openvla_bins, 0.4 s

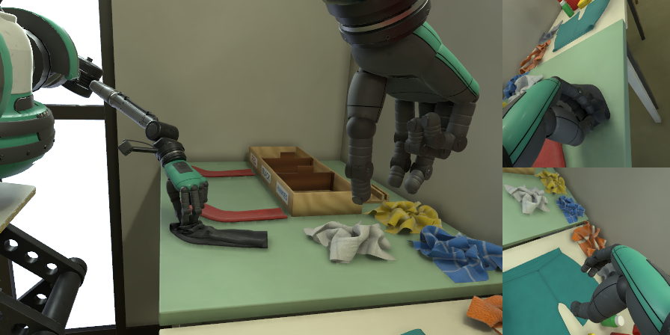R 117 12 354, -5 96 27, 78 -13 62, 49, tips 15 15 125, 23 79 126, 6 79 126, -10 40 66, -22 39 59. L -149 121 898, 5 99 14, -63 -8 77, 0, tips 17 -43 120, 23 -58 123, 5 -56 122, -10 -41 62, -21 -40 55. Base. Camera 377, 4 -96 -26

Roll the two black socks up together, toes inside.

128 128 128 128 128 128 131 128 128 128 128 128 128 128 128 128 128 128 128 128 128 128 130 129 125 128 128 128 0 128 125 127 127 131 128 128 131 128 128 127 125 128 128 126 128 128 128
